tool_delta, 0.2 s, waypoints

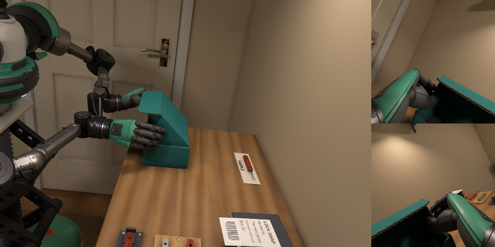R -29 417 792, 91 26 34, 42 -42 -80, 0, tips 18 41 124, 22 59 127, 4 51 125, -13 47 121, -28 49 110. L -38 416 990, 93 25 -27, -35 42 -84, 1, tips 18 -39 124, 21 -59 128, 5 -51 124, -12 -47 121, -27 -49 109. Base. Camera 532, 5 43 90, 99 -12 0

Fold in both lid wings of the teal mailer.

R498499501502499499500t494505498i499488496m500498499r500501501l500501500 L502499499500500501504t500500500i500495501m500497500r499497500l500497500 B500500500
